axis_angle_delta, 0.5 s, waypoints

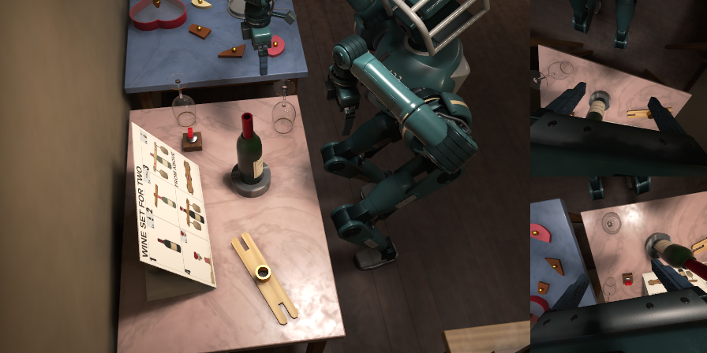R 473 -78 345, 0 0 -100, 0 100 0, 110. L 312 166 337, 0 0 -100, 0 100 0, 110. Base. Camera 651 926 1291, -10 -54 -84, -98 20 -1

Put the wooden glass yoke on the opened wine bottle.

right position: -0.1 0.0 0.0
left position: -0.1 0.0 0.0
base: 9.4 4.7 -0.2
